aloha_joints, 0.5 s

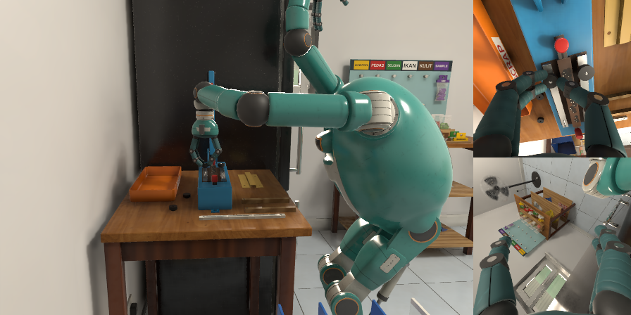R joints 160 -4 41 79 2 115 26, 119 -243 624, -49 -50 -71, 70 26 -66, 126, tips 0 -75 146, 12 74 147, -12 74 147. L joints 110 41 -68 79 -90 96 -128, 568 57 99, 0 0 -100, -99 16 0, 13, tips 0 15 144, 12 -15 146, -12 -15 146. Torso joints 392. Base. Camera 386 1253 381, 6 -97 -21, -100 -7 1
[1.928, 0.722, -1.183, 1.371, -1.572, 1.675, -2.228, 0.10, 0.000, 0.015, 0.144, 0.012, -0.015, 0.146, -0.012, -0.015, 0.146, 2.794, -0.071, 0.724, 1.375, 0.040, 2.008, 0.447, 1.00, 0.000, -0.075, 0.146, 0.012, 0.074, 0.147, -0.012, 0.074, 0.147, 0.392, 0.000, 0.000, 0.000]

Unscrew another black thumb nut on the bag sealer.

[1.937, 0.719, -1.198, 1.364, -1.561, 1.668, -1.021, 0.00, 0.000, -0.004, 0.134, 0.012, 0.000, 0.140, -0.012, 0.001, 0.140, 2.792, -0.073, 0.723, 1.378, 0.039, 2.008, 0.447, 1.00, 0.000, -0.075, 0.146, 0.012, 0.074, 0.147, -0.012, 0.074, 0.147, 0.393, 0.000, 0.000, 0.000]
